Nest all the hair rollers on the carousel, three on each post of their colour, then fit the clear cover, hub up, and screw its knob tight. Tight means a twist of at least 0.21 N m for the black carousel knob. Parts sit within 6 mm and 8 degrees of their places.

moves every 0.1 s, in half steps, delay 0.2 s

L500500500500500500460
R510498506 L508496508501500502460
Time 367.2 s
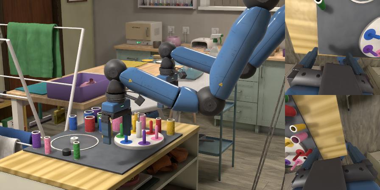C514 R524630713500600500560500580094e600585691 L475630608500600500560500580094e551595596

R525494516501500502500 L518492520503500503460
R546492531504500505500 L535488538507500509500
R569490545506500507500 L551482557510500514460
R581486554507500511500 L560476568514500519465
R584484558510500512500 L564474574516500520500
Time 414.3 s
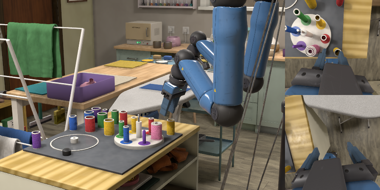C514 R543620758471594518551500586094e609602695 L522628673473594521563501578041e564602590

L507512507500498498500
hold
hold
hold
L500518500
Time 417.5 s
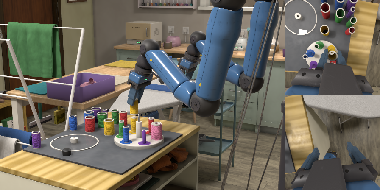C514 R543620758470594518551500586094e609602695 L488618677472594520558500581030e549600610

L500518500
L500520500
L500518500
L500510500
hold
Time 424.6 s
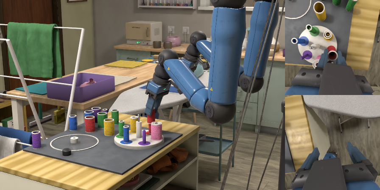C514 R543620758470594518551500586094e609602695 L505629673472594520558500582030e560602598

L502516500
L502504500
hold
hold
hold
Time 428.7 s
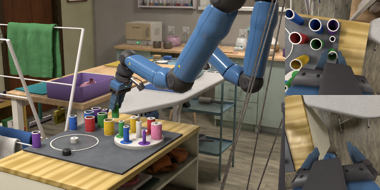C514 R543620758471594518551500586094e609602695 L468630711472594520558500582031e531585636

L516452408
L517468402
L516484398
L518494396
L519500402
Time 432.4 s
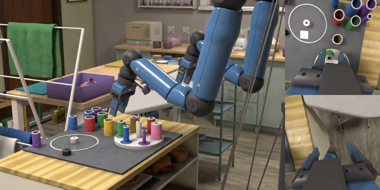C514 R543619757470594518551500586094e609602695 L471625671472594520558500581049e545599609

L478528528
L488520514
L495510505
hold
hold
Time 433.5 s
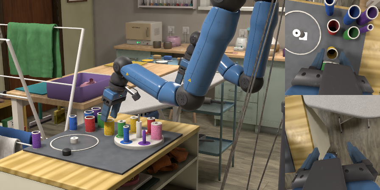C514 R543620758471594518551500586094e609602695 L463635680472594520558500582051e538596616

L500508500
hold
L500502500
hold
L500500500
L500482500
L504460499
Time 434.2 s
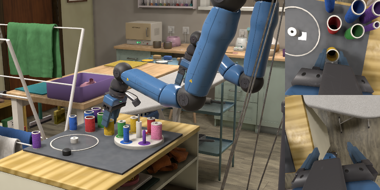C514 R543619758470594518551500586094e609602695 L463640680472594520558499582040e538596615

L516434497
L532416497
L552416494
L567428491
L579456487
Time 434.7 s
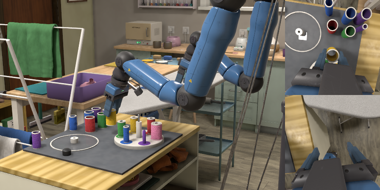C514 R543620758471594518551500586094e609602695 L467627679472594521558499581040e539596616

L583484489
L565504492
L540510494
L518508497
hold
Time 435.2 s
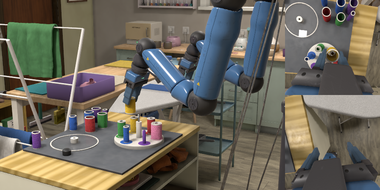C514 R543620758470594518551500586094e609602695 L486617677472594520558500582040e548600611

hold
L500500500
L502502500
L502508500
L502516500
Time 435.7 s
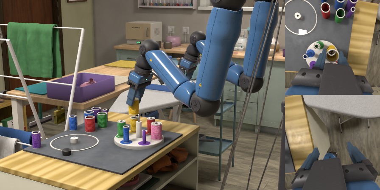C514 R543620758471594518551500586094e609602695 L488618676472594520558499582040e549600610

L500520500
L500520500
hold
L500502500
hold
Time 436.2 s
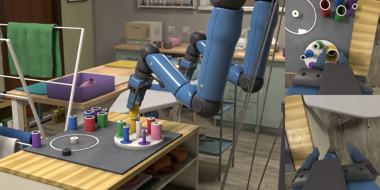C514 R543620758471594518551500586094e609602695 L489622676473594520558499581040e550600608

hold
L500542500
L500578500
L502568498
L502538498500500502510
L500518500
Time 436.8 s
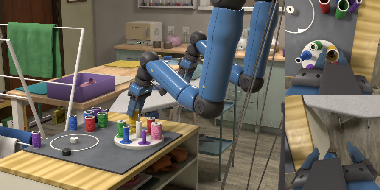C514 R543620758471594518551500586094e609602695 L488631676473594520558499582040e552601606

L500504500500500500500
hold
hold
hold
hold
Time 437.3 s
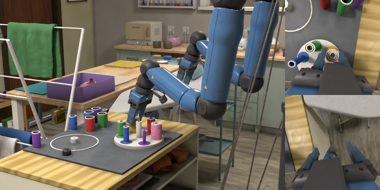C514 R543620758470594518551500586094e609602695 L489636676472594520558500582050e554601604

hold
L500482500
L497464505
L477462520
L455472537
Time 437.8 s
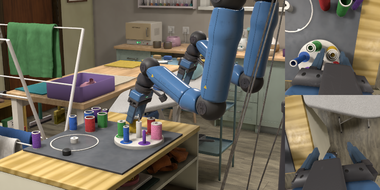C514 R543619758470594518551500586094e609602695 L488634676472594520558500582050e553601605

L435484553
L423494561
L419498563
L421500563
L426504558
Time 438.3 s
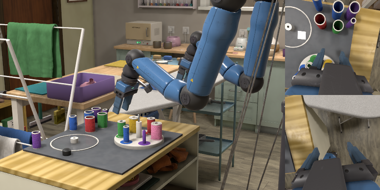C514 R543620758471594518551500586094e609602695 L473629689472594520558500582050e541597618

L435508553
L455512537
L471512523
L487508510
hold
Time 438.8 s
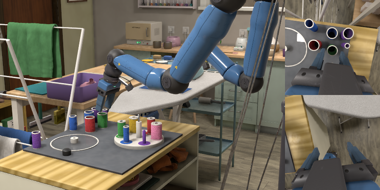C514 R543620758471594518551500586094e609602695 L456631703473594520558500582050e526585632

hold
hold
L500518500
L500536500
L500538500
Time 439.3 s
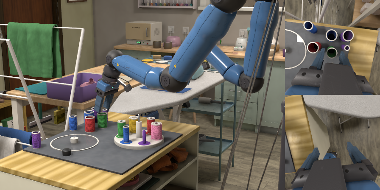C514 R543619758470594518551500586094e609602695 L455632704472594520558500582050e525584634

L500532500500500500488
L500520498
L502508498
L502502500
hold
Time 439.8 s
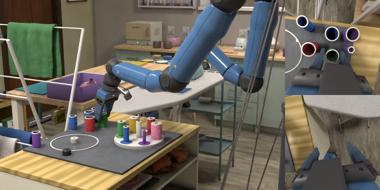C514 R543620758471594518551500586094e609602695 L455640704472594520558500582050e525584633

hold
L500496500
L500482500
L501466496
L508446485
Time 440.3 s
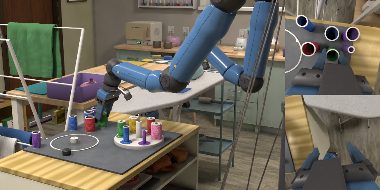C514 R543620758471594518551500586094e609602695 L455640704472594520558500582040e525585633

L516432471
L525428454
L535436438
L539450429
L544462420
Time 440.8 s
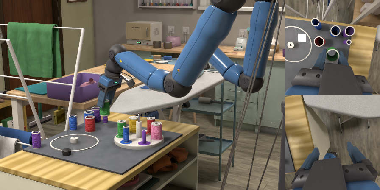C514 R543620758471594518551500586094e609602695 L459623696472594520558500582040e528588629

L545480416
L547494416
L544500420
L538502431
L529506451
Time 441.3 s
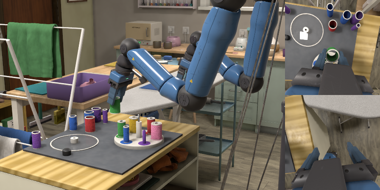C514 R543620758470594518551500586094e609602695 L471616674472594521558500582040e539597615

L518510471
hold
L502502498
hold
hold
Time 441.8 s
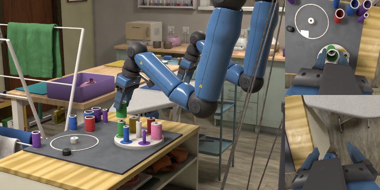C514 R543619758470594518551500586094e609602695 L477618664472594520558500582040e547600607

L500510498
L500522498
L500524500
L500518500
L502510500
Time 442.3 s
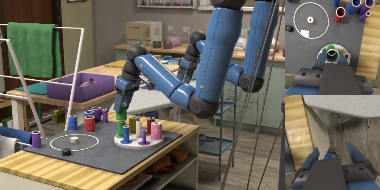C514 R543620758470594518551500586094e609602695 L476621664472594520558500582040e548600606

hold
L500500500
hold
L500506500
L500540500
L500574500
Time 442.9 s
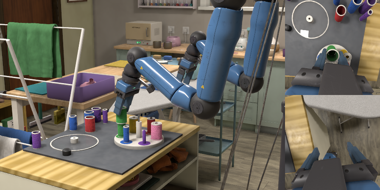C514 R543620758470594518551500586094e609602695 L477623664472594520558500582040e549601605

L500566500
L502538500500500500510
L502516500
hold
hold
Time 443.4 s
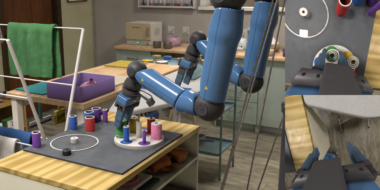C514 R543620758471594518551500586094e609602695 L477636664472594520558500582040e552601602

hold
hold
L500482500
L496464503
L477462518
L455470535
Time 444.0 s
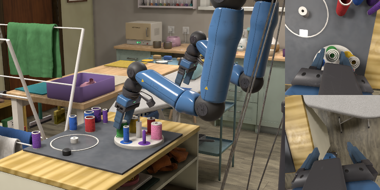C514 R543620758471594518551500586094e609602695 L477636664472594520558500582050e552601603

L435482551
L423494561
L421500563
L423500561
L428502556
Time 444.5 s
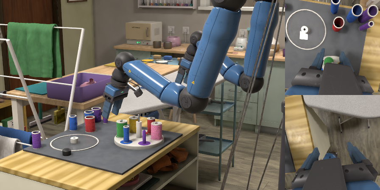C514 R543620758470594518551500586094e609602695 L463629675473594520558500582050e538597614

L435506551
L453510538
L471510523
L487506510
hold
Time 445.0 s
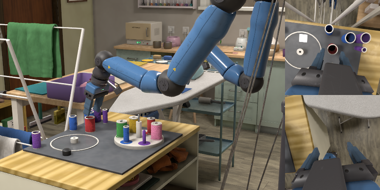C514 R543620758471594518551500586094e609602695 L445631690473594520558500582050e522586627

hold
hold
hold
L500520500
L500536500
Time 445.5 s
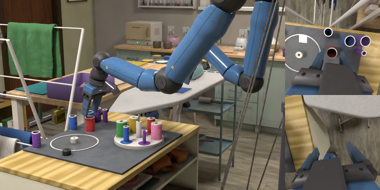C514 R543620758470594518551500586094e609602695 L443631691472594520558500582050e520584628

L500538498
L500530498500500500488
L500520500
L500508500
L502502500
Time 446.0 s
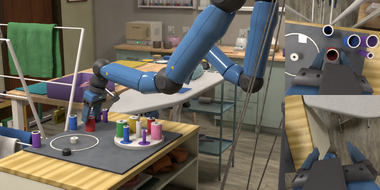C514 R543620758471594518551500586094e609602695 L443639691473594520558500582050e521585628

L502500500
hold
L500496500
L500480500
L504462499
L523444492
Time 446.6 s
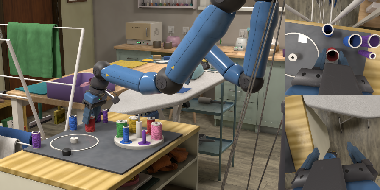C514 R543620758470594518551500586094e609602695 L443640691472594520558500582040e521585628

L546434487
L568434479
L583442475
L593454473
L599464472
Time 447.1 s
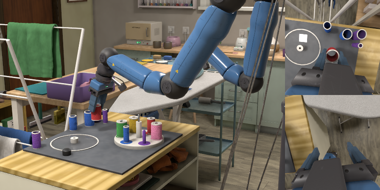C514 R543620758471594518551500586094e609602695 L452625688472594520558500582040e527589625

L601478470
L602488470
L604494469
L603498470
L597502472
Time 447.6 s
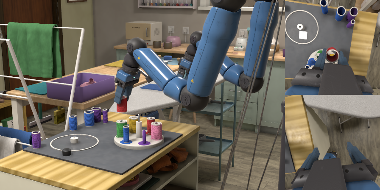C514 R543620758471594518551500586094e609602695 L479616680472594520558500581040e543598615

L587504476
L562508482
L537510488
L517506495
hold
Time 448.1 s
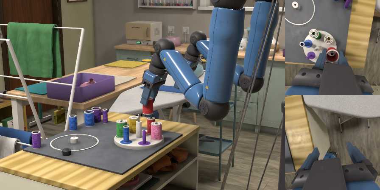C514 R543619758470594518551500586094e609602695 L503617673472594520558500582040e556602603

hold
hold
L500510500
L500520500
L500522500
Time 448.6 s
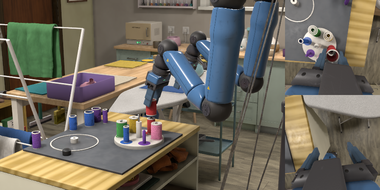C514 R543620758471594518551500586094e609602695 L505618672472594520558500582040e558602601

L500518500
L500510500
hold
hold
L500542500
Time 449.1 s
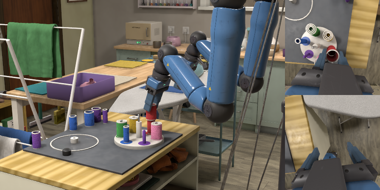C514 R543620758471594518551500586094e609602695 L505622673472594520558500582040e559602599

L500578500
L502568498
L502540498500500500510
L500518500
L500504500
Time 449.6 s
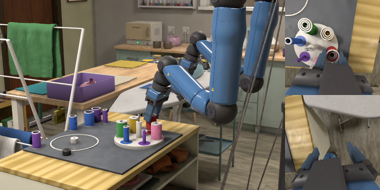C514 R543620758471594518551500586094e609602695 L505634673472594520558500582040e561602596

hold
hold
hold
L500480500
L498460502
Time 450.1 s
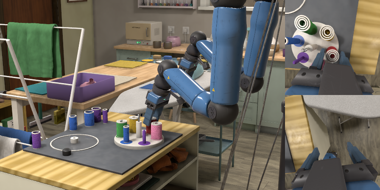C514 R543620758470594518551500586094e609602695 L505637672472594520558500582050e561602595

L484448515
L467450532
L446470553
L428490568500500500481
L421498573
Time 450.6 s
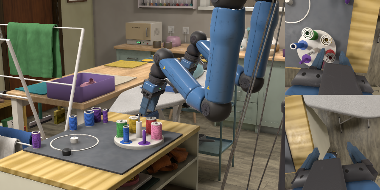C514 R543619757470594518551500586094e609602695 L500626677472594520558500581050e557602602

L421500573
L421500573
L422500573
L421502575
L423504575
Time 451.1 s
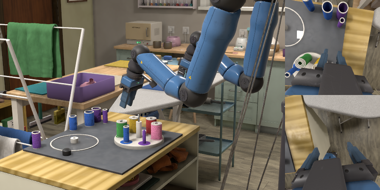C514 R543620758471594518551500586094e609602695 L478626698473594519558500582031e541595623

L428512568
L436520559
L456524541
L475522524
L491514509
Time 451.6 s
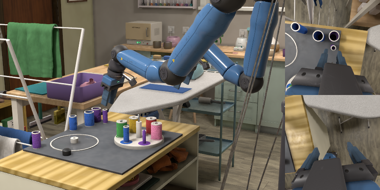C514 R543620758471594518551500586094e609602695 L458629716473594519558500582031e525580641

hold
hold
hold
L500518502
L500536502
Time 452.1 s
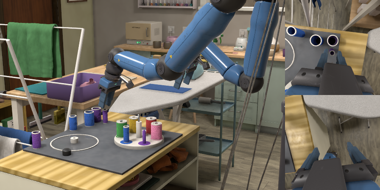C514 R543619758470594518551500586094e609602695 L457631718472594520558500582031e522576644

L500538500
L500530500500500500487
L500518498
L502508498
L502504500
